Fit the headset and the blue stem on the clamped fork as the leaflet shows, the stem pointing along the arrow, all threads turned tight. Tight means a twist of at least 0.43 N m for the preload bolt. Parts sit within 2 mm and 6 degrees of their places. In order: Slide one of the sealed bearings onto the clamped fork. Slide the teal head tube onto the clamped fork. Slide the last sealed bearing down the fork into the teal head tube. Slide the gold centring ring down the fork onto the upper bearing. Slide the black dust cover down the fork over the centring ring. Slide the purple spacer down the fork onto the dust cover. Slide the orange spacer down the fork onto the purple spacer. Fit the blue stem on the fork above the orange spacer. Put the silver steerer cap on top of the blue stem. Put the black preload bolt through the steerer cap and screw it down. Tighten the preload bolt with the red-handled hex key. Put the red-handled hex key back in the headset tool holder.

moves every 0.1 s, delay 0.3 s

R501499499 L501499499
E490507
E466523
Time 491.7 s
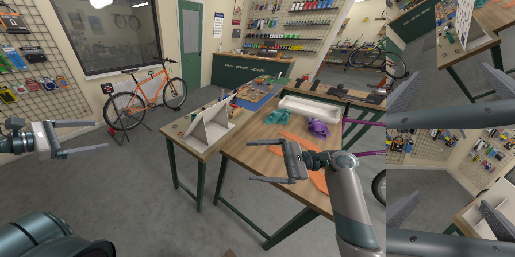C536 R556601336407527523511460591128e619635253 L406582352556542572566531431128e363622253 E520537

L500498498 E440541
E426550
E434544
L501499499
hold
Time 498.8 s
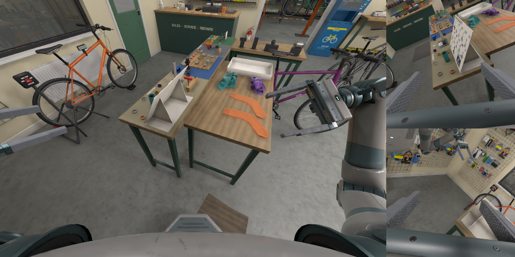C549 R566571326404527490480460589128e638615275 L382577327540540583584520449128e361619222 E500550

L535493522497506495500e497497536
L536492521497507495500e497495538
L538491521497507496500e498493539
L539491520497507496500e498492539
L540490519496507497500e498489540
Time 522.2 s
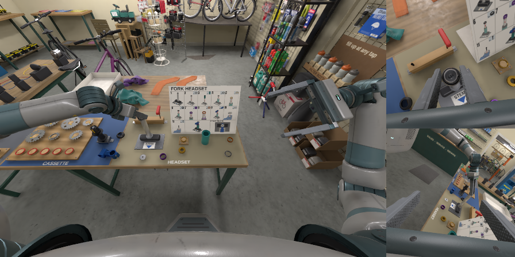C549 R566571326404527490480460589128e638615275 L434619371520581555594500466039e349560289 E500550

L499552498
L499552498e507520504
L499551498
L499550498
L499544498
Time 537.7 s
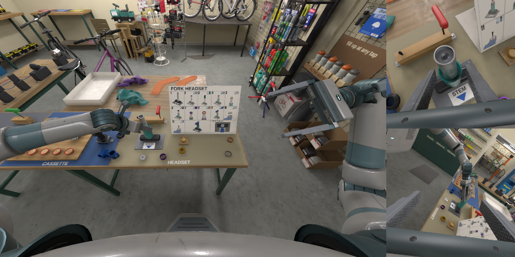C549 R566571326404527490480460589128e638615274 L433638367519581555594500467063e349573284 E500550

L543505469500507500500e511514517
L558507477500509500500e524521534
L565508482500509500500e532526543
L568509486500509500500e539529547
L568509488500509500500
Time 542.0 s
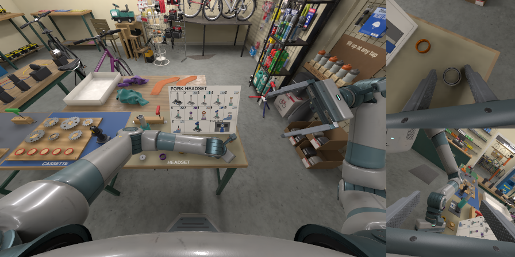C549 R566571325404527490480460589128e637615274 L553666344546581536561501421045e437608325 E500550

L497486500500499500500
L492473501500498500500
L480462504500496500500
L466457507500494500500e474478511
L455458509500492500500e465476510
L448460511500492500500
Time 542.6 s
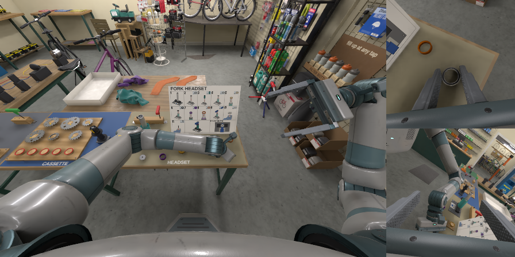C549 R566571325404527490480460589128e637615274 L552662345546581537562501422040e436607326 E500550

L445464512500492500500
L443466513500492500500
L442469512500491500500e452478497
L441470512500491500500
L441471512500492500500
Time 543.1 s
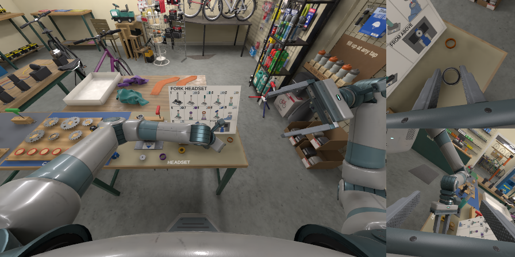C549 R566571325404527490480460589128e637615274 L533644349542581542570500429040e421597329 E500550

L440472512500492500500
L440472513500492500500e451477486
L439473513500492501500e452475484
L440474513500492501500e452473482
L439474513500491501500
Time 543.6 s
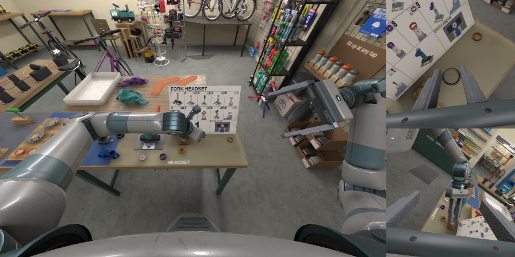C549 R566571325404527491480460589128e637615274 L508631354537581546578500438040e399588325 E500550

L439476512500491500500
L438476512500491500500
L438478513500492500500e456478468
L437479513500492500500e458477466
L437482513500492500500e461480464
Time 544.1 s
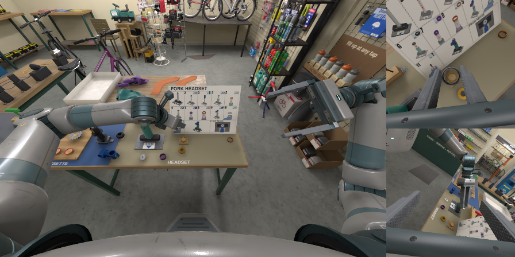C549 R566571325404527491480460589128e638615274 L481620360530581551586500449040e378577316 E500550

L437485513500492500500e463482462
L437489513500492500500
L440494512501492501500
L451500509501494501500
L464504507
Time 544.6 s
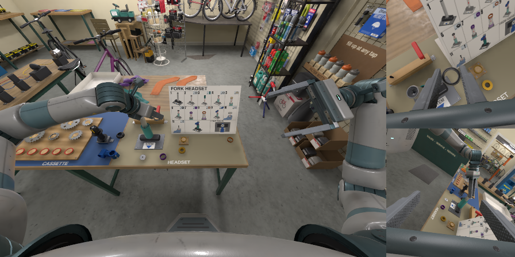C549 R566571326404527490480460589128e638615274 L454612366524581554591500459040e359568301 E500550

L480504503
L491502501
hold
hold
hold
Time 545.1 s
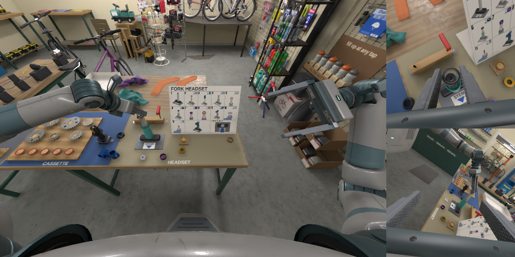C549 R566571326404527490480460589128e638615274 L434612370519581556594501467040e350565288 E500550

hold
hold
L501499499
hold
L501499499
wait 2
L500500498
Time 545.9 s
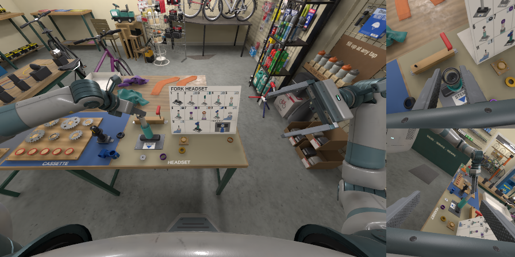C549 R566571326404527490480460589128e638615274 L434612371519581556594501467040e350565288 E500550

L500502498
L500504498
L500506498
L500506499
L500506499
L500505499
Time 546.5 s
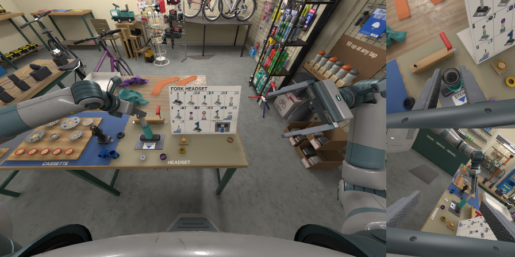C549 R566571326404527490480460589128e638615274 L434613370519581556594501467040e350566287 E500550

L500505499
L500504499
hold
hold
hold
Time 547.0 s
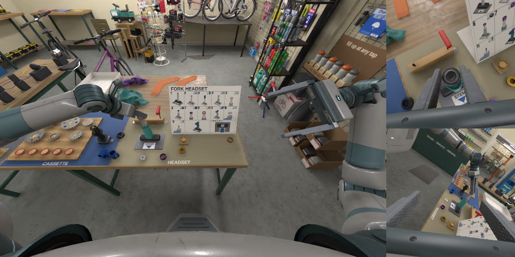C549 R566571326404527490480460589128e638615274 L434616370519581556594501467040e350567287 E500550

L500511498500500499500
L500522498499500498500
L500532499e500511497
L500534499
L500530499
L500523498
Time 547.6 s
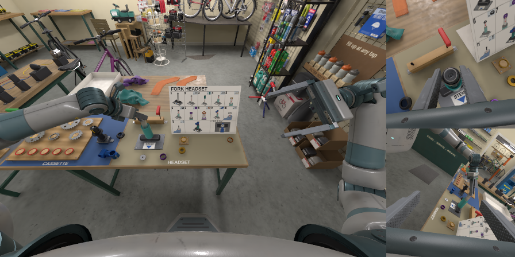C549 R566571326404527490480460589128e638615274 L434620370520581555594500467040e350569286 E500550

L500516498
L500511499
hold
L500502499
hold
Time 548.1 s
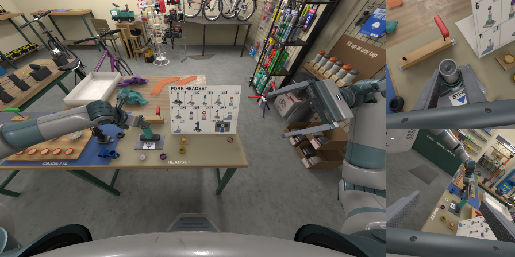C549 R566571326404527490480460589128e638615274 L434632370520581555594499467040e350574285 E500550

hold
L500499499500500500500
hold
hold
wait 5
L500499499500500500514
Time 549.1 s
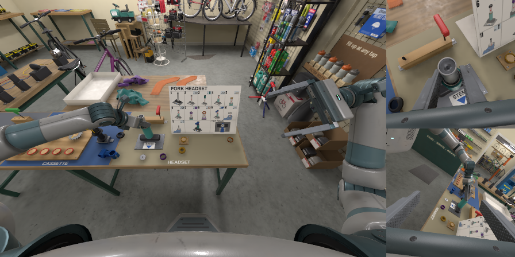C549 R566571326404527490480460589128e638615274 L434633370520581556594500467040e350574285 E500550

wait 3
L499499496
L495499484
L492500470500501500500
L496501457500503500500
L507503452499505500500
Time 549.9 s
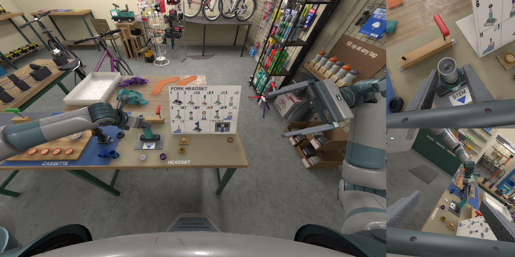C549 R566571326404527490480460589128e638615274 L434633370520581555594500467054e350574285 E500550

L528508460499506500500
L547513472499507500506e518520524
L560516486499507500500e532528542
L565517496499507500500e539531548
L565519503499507500500e545532549
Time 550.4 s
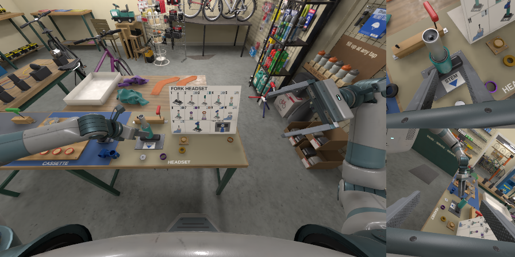C549 R566571326404527490480460589128e638615275 L436634355522581554593500462054e347574278 E500550

L564521508499507500500
L561524514499507501500
L558526519500507500500
L551529525500507500500e545522530
L544530527500506500500e540517525
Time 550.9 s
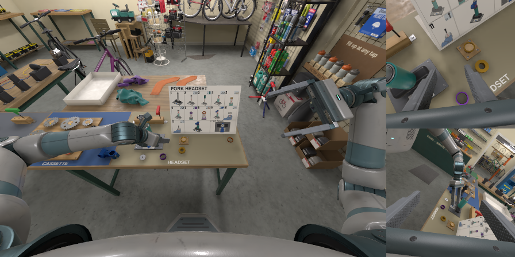C549 R566571326404527490480460589128e638615274 L463642353528582550588499453060e362587297 E500550

L532525526500505500500
L521519521
L510510512
hold
hold
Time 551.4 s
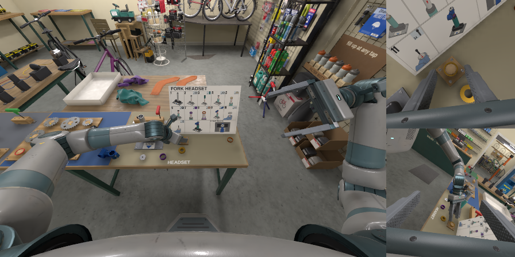C549 R566571325404527490480460589128e638615274 L485655363532583546583500444060e381597310 E500550

hold
hold
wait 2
L498499500
hold
hold
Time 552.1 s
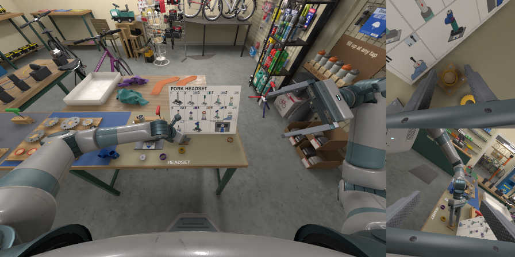C549 R566571325404527490480460589128e638615274 L488658367532583546582500443060e384598311 E500550

hold
L498504500
L498508500501500500500
L497510500
L498508501
L498505500
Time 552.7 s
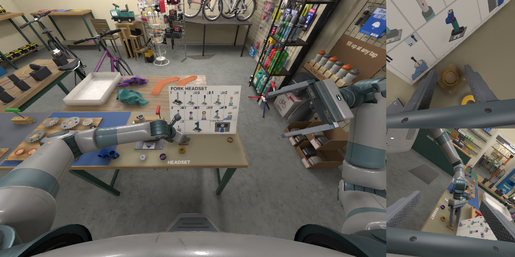C549 R566571325404527490480460589128e638615274 L487659367532583546582500443060e384599311 E500550

hold
hold
hold
L499499499500500500464
hold
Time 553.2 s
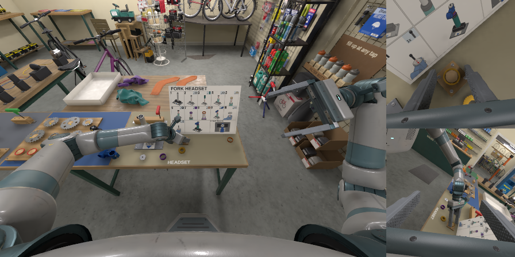C549 R566571325404527490480460589128e638615274 L487662367532582547582500443060e384600310 E500550

hold
hold
L499492499
L499479499
L495462500500498500500e495480509
L488449500500496500500e491473509
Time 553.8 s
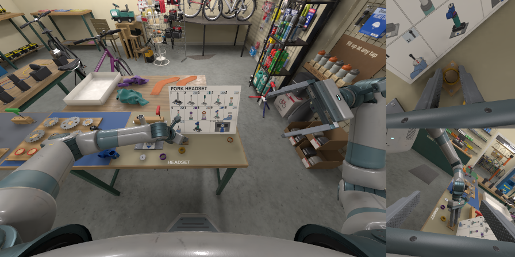C549 R566571325404527490480460589128e638615274 L487662367532582547582500443035e384600310 E500550

L478442501500494500500e484467506
L468442501500493500500e478466500
L461445502500493500500e473465495
L456447502500493500500
L453450502500493500500
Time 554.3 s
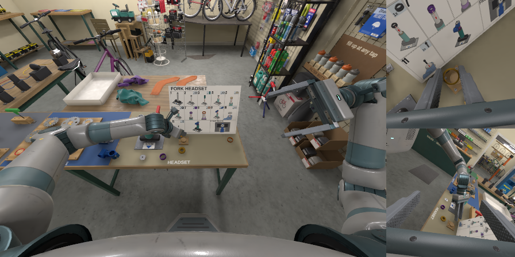C549 R566571325404527490480460589128e638615274 L483646368530582548585500447035e381592312 E500550

L451452502500493500500
L449455502500493501500
L446458503500493501500e469468476
L444466503500493500500e466472469
L441476503500493500500
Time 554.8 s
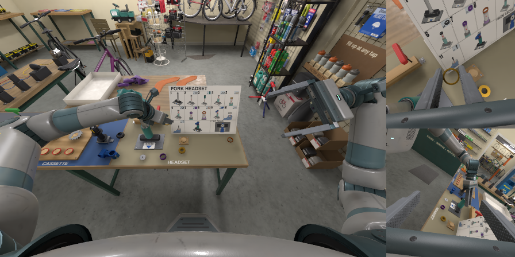C549 R566571325404527490480460589128e638615274 L464623369525582551590500456035e368577307 E500550

L446490502500495500500
L458503501500497500500
L474510500500498500500
L488508500
hold
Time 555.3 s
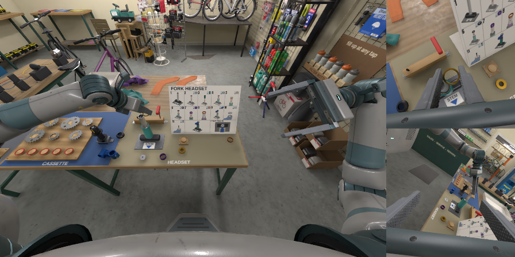C549 R566571326404527490480460589128e638615274 L440609370520582554594500465035e353566293 E500550

hold
hold
hold
hold
hold
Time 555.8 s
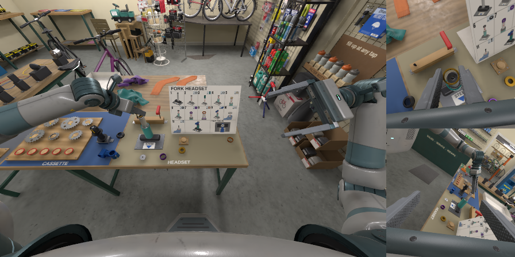C549 R566571326404527490480460589128e638615274 L434612371519582554594500467035e350566288 E500550

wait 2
L501500498
L501503498
L500505498
L500506498
L499506498
L500506499
L500504499
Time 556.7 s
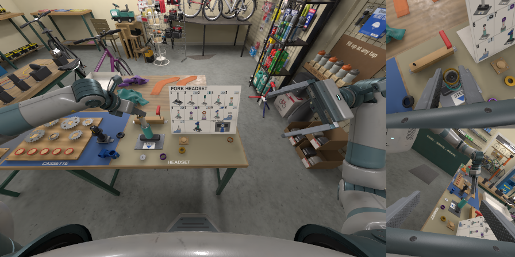C549 R566571326404527490480460589128e638615274 L434613370519582554594500467035e350567288 E500550

L500502499
hold
hold
hold
L500510499
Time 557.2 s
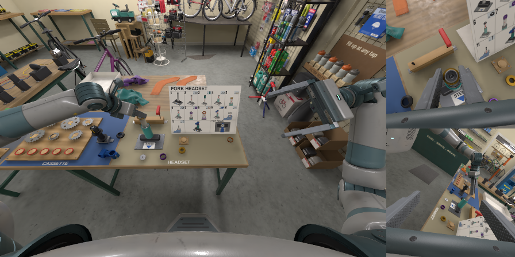C549 R566571326404527490480460589128e638615274 L434616370519582554594500467035e350568288 E500550

L500522499
L500532499
L499534499e501513497
L500529498
L500522498
L500515499
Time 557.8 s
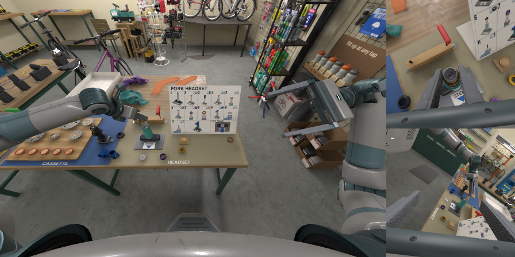C549 R566571326404527490480460589128e638615274 L434622370519582554594500467035e351571287 E500550

L500511499
L500506499
hold
hold
hold
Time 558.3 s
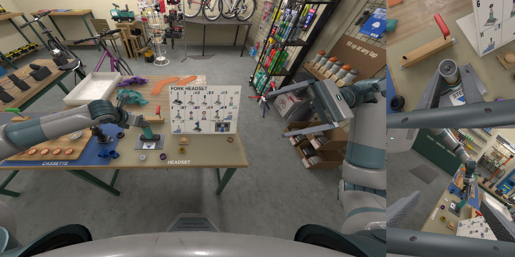C549 R566571326404527490480460589128e638615274 L434632370519582554594500467035e351575286 E500550

L500499499500500500500
hold
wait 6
L500499499500500500514
hold
hold
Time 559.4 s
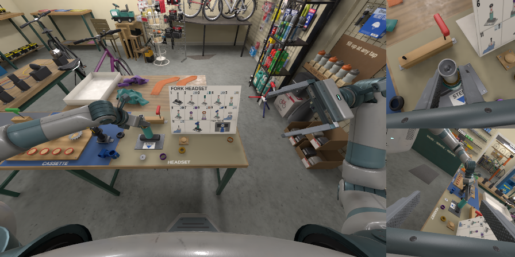C549 R566571326404527490480460589128e638615274 L434632370519582554594500467035e351575286 E500550

hold
L499499496
L494499484500499500500
L486500471500496500500
L472503462500492500500
L460508464500487500500
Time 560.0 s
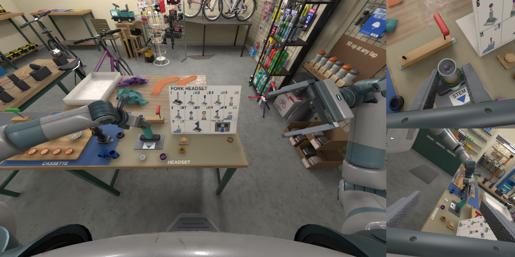C549 R566571326404527490480460589128e638615274 L434632370519582554594500467049e351575286 E500550

L448515479500484500500
L442521497500483500516
L439525514500482500500e492495481
L440527523500482500500
L443529528500482500500
